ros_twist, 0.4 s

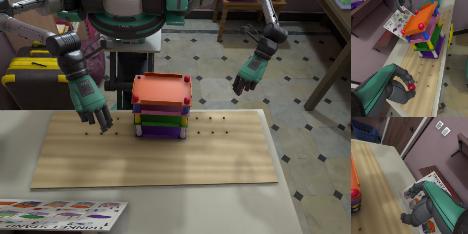R 579 -20 257, 1 0 -100, 84 54 1, 50, tips 15 14 124, 24 79 126, 6 79 125, -10 40 66, -22 39 59. L 369 445 174, 0 0 -100, -75 66 0, 13, tips 15 -33 124, 24 -60 126, 6 -62 125, -10 -41 58, -22 -41 52. Camera 1029 158 862, -60 5 -80, 1 100 5

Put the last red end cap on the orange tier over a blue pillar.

right_twist: {linear: {x: 0.000, y: 0.000, z: 0.000}, angular: {x: 0.00, y: 0.00, z: 0.00}}
right_gripper: {position: 0.050}
right_thumb: {thumb_x: 0.000, thumb_y: 0.000, thumb_z: 0.000}
right_index: {index_x: 0.000, index_y: 0.000, index_z: 0.000}
right_middle: {middle_x: 0.000, middle_y: 0.000, middle_z: 0.000}
right_ring: {ring_x: 0.000, ring_y: 0.000, ring_z: 0.000}
right_little: {little_x: 0.000, little_y: 0.000, little_z: 0.000}
left_twist: {linear: {x: -0.060, y: -0.211, z: 0.091}, angular: {x: 0.00, y: -0.01, z: -0.58}}
left_gripper: {position: 0.000}
left_thumb: {thumb_x: 0.000, thumb_y: 0.000, thumb_z: 0.000}
left_index: {index_x: 0.000, index_y: 0.000, index_z: 0.000}
left_middle: {middle_x: 0.000, middle_y: 0.000, middle_z: 0.000}
left_ring: {ring_x: 0.000, ring_y: -0.001, ring_z: -0.003}
left_little: {little_x: -0.001, little_y: -0.001, little_z: -0.002}
